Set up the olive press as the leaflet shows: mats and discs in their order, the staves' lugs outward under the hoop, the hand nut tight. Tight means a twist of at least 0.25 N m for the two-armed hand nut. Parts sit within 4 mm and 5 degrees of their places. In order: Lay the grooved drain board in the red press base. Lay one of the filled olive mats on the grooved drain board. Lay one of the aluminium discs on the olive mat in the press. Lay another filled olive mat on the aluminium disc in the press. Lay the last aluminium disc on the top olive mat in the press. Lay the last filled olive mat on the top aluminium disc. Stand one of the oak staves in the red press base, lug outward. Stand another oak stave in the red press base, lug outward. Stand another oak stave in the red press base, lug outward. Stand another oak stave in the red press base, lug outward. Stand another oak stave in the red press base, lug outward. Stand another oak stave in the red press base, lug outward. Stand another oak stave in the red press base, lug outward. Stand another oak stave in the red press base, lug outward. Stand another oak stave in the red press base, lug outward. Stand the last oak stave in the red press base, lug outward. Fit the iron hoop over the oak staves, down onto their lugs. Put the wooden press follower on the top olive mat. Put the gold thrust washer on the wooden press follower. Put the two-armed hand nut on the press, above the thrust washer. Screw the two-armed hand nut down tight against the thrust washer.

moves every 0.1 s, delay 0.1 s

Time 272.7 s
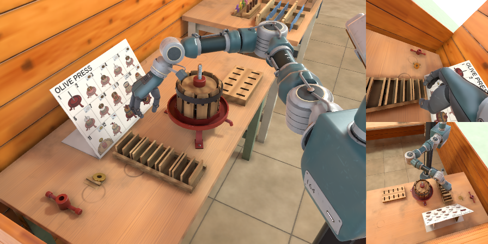C542 R471660444500600500410500456033t515523625i523571625m506571626r491540566l479539559e574611469

R534474528500507500500
R533474527500506499500
R532474526500506499500
R531473525500506500500
R531473525500506500500
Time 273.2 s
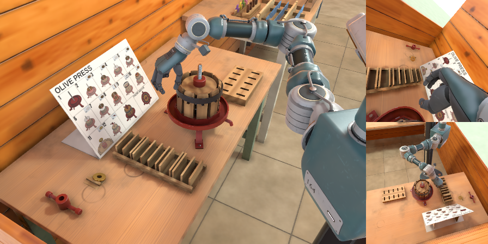C542 R490645460499600500405499468033t515523625i523571625m506571626r491540566l479539559e593609466

R532474526500506499500
R532476527500506499500
R532479528500507500500
R530485528500506500500
R527492526501505499500
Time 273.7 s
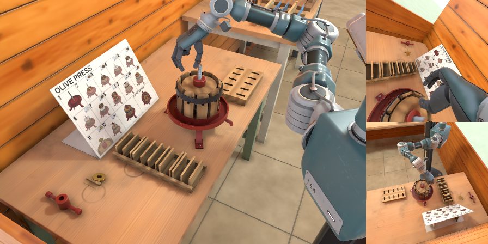C542 R506635473499600500402499478033t515523625i523571625m506571626r491540566l479539559e606608461

R519497519501504499500
R512500512500503500500
R505501505
hold
hold
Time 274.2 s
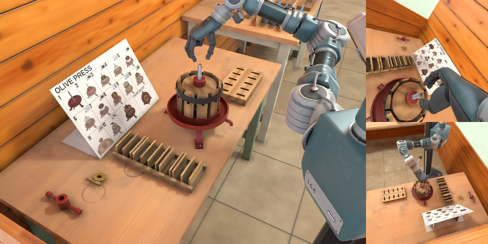C542 R513634481499600500401499483033t515523625i523571625m506571626r491540566l479539559e610608460

hold
hold
R499500498
R498500498
hold
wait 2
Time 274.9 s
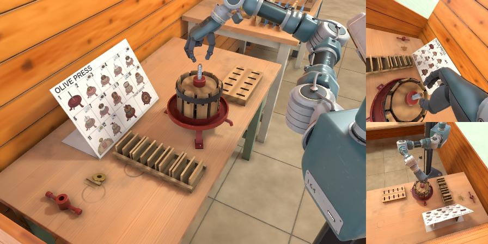C542 R513634480500600500401500483033t515523625i523571625m506571626r491540566l479539559e609608460

R498500493500501500500t500497500i500502500m500502500
R494502487500502500500t500492500i500508500m500508500
R488506480499503500500t500490500i500510500m500510500e496501502
R482511474499505501500e494503503
R475516469498507502500e491501504
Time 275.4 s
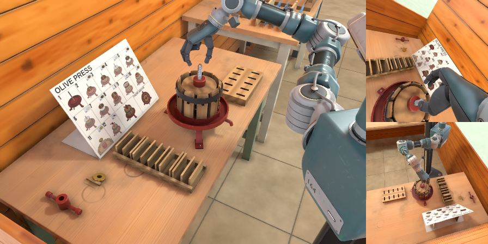C542 R508636473499600499401499488051t515514625i523580625m506581626r491540566l479539559e609608460

R470521467498508502500
R466525468498508501500
R464527469498508501500
R464528471498508502500
R465528471498508502500
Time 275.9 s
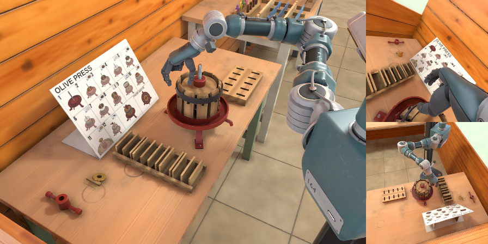C542 R490649458497600495400497502053t515513625i523581625m506582626r491540566l479539559e598606464

R465527470498508502500
R465527470498508502500
R465526470498508502500e460510507
R466526470497508501500
R466525470497509501500
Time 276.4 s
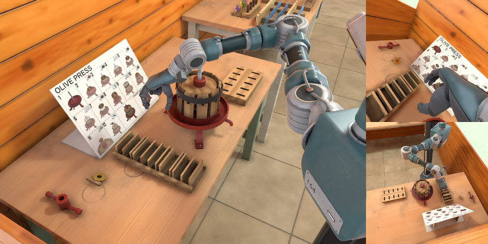C542 R470665441494599491402495518053t515513625i523581625m506582626r491540566l479539559e577608468

R466526470498509501500
R465526470498508502500
R465526471497508502500
R466527471497508501500
R467528471498508501500
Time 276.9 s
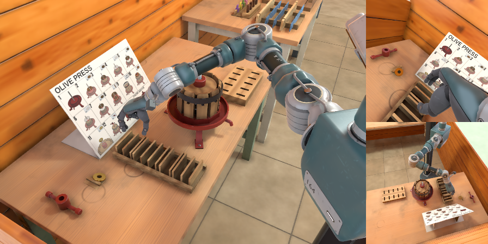C542 R450679426491599487406495533053t515513625i523581625m506582626r491540566l479539559e552616466

R467529472498508501500
R467529473497508501500
R467529473497508501500
R469529474497508501500
R473527477498507501500e465516476
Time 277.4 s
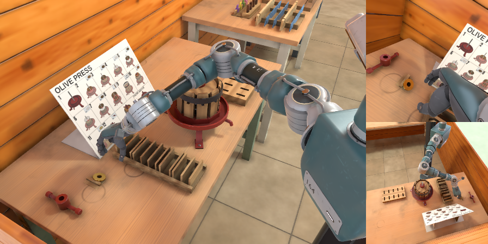C542 R434693414488598484411497545053t515513625i523581625m506582626r491540566l479539559e529626456

R478523481498506501500
R485515487499504501500
R492510492500503501500
R496503497
hold
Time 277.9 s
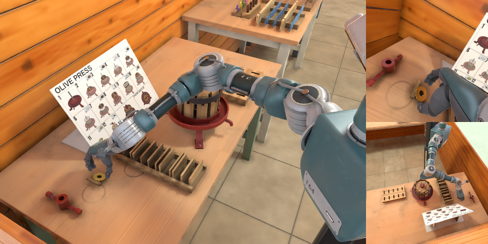C542 R426701408486598483414497551053t515513625i523581625m506582626r491540566l479539559e520631449

R501499500
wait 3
R502499500
R503499500
hold
hold
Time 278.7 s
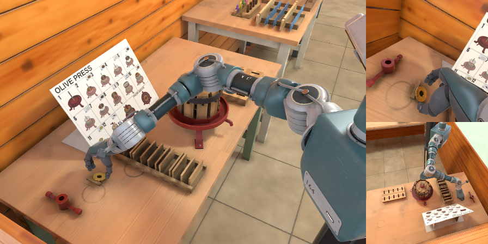C542 R427701408486598483414496551053t515513625i523581625m506582626r491540566l479539559e521631449

hold
R501501500499499500500
R500505500
R500509500500499500500
R500512498500499500500
R500512498500499500500
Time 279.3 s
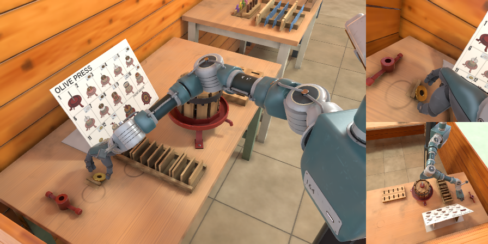C542 R426704408486597482413497550053t515513625i523581625m506582626r491540566l479539559e520632449

R500510498
R501506498
R501503499
hold
hold
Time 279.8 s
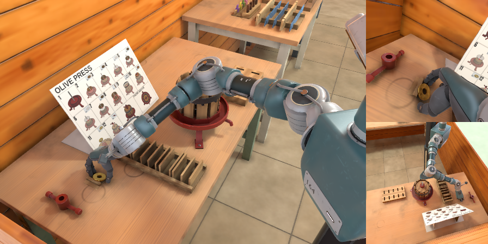C542 R426708408486597482413497549053t515513625i523581625m506581625r491540566l479539559e520633448

R501501499
R501499499
R501498498499500500500
R501498498498500500500
hold
hold
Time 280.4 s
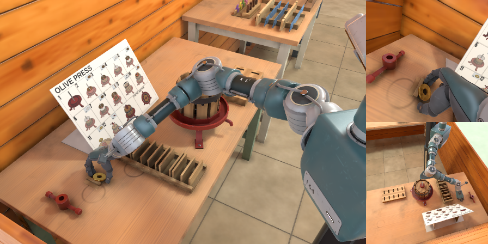C542 R426707408487597480413498549054t515512625i523581625m506582626r491540566l479539559e520633448

Rt500504500i500497500m500497500
Rt500506500i500492500m500491500
Rt500506500i500495500m500490500
Rt500505500i500495500m500494500
Rt500504500i500496500m500496500
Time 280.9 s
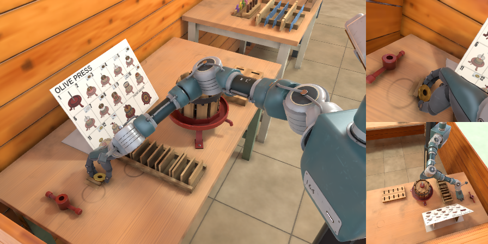C542 R426707408487597480413498549041t515518625i523574625m506573626r491540566l479539559e520633448

Rt500502500i500499500m500498499
Rt500506499i500498500m500496499r500500498l500501498
Rt501507499r500500497l501500497
Rt501508499i500496500m500495499
Ri500495499m500494499r500500497l501500498
Rr500500497l500500498
Rt500508499l500500498
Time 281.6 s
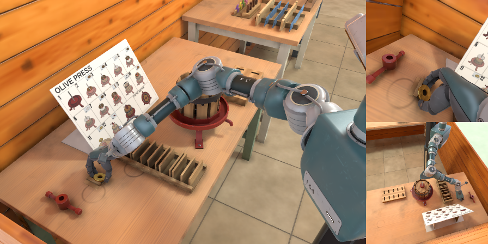C542 R426707408487597480413498549038t515519625i524572625m506572626r491540562l479539556e520633448

Ri499497500r499500497l500500498
hold
R501497499
R501495500i500497499r500501498l500501499
R501491501
R502488501
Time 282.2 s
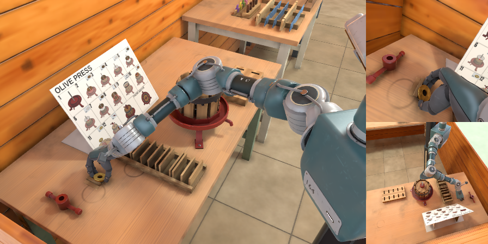C542 R426706408487597480413498549038t515519625i524572625m506572626r490540558l479540553e520632449

R502488500r500502499l500501499
R502489500
R501493500
hold
hold
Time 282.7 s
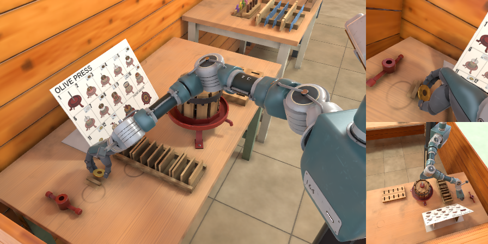C542 R426702408487597480413498549038t515519625i524572625m506572626r490542557l478541552e521631450

R502497500
R504494502
R508489505501501499500
R511486507
R515482510501501499500
R519479513502502498500
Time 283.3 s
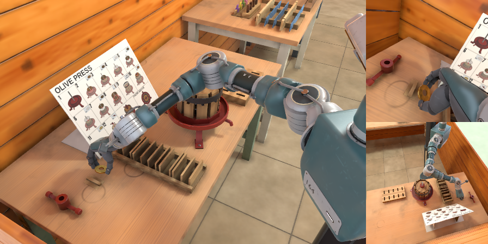C542 R430696411488597481414498550038t515519625i524572625m506572626r490542557l478541552e525628453

R521476515502502498500
R522475516502502498500
R524475518502502498500
R525476519502502498500
R524477519502502498500
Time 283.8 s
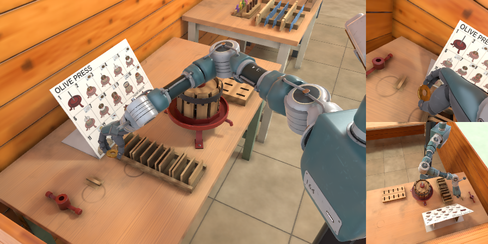C542 R441685420490598485415499553038t515519625i524572625m506572626r490542557l478541552e536622460

R524477518503502498500
R524478519503502498500
R524479519502502498500
R524478520502502498500
R525478520502502498500
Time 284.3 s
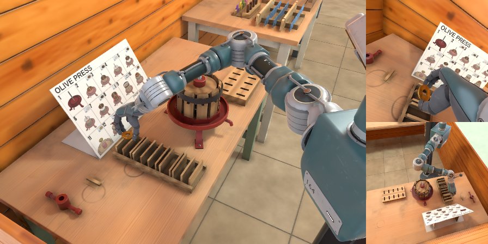C542 R454673431493599490418500557038t515519625i524572625m506572626r490542557l478541552e549616465

R526479521502502498500
R527480522503502498500
R527479522503502497500e530494506
R528478523503502497500e531496504
R528478523502502498500
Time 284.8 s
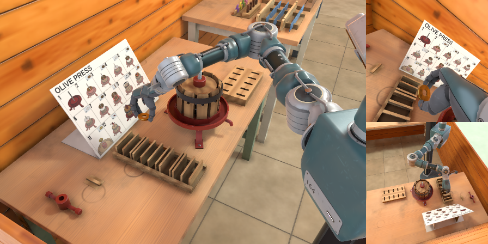C542 R468662443496600495420500560038t515519625i524572625m506572626r490542557l478541552e565612468

R529479524503503498500
R529478524503503498500
R528478522503502498500
R527478522503502498500
R526478521503502498500
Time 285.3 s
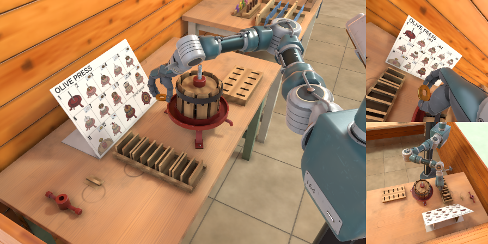C542 R482653454499600499422500563038t515519625i524572625m506572626r490542557l478541552e581609468

R526477521502502498500e524500496
R525478520502502498500e522501496
R524478520502503498500e521500496
R524478520503503498500e521499496
R525480520503502498500e522500495
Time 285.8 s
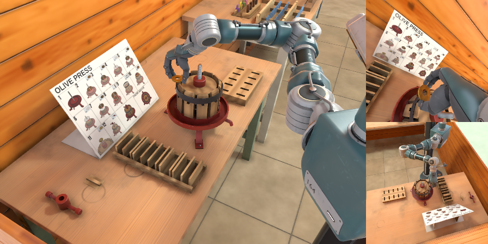C542 R497640467503600503425500566038t515519625i524572625m506572626r490542557l478541552e594609466

R525483521503502499500e523497493
R525487521503502499500e522497492
R524489520502502498500e520499493
R520493517502502498500e517500494
R516496513e513502495
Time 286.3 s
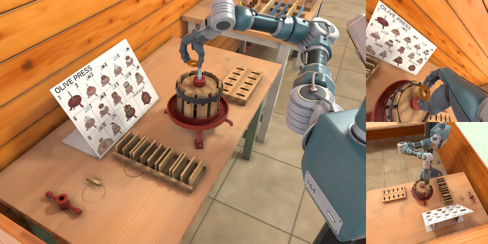C542 R508634477505600507427499569038t515519625i524572625m506572626r490542557l478541552e605608462

R511499508501501499500e511500496
R507500505e507499497
Re503500499
R500499500501500500500
hold
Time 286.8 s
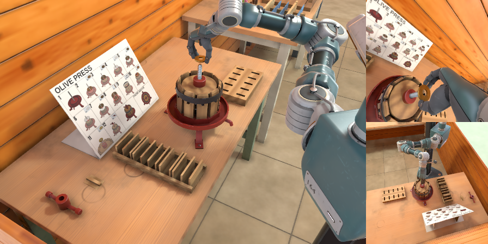C542 R513634480506599509428498569038t515519625i524572625m506572626r490542557l478541552e608608461

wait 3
R499500498
hold
R499500498
hold
hold
R500502499
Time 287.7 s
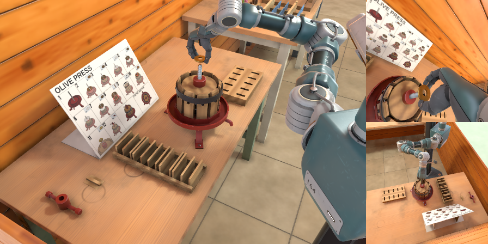C542 R513634480506599509428498569038t515519625i524572625m506572626r490542557l478541552e608608461

R500506499
R500510500
R500513500499501501500
R500514500
R500514499
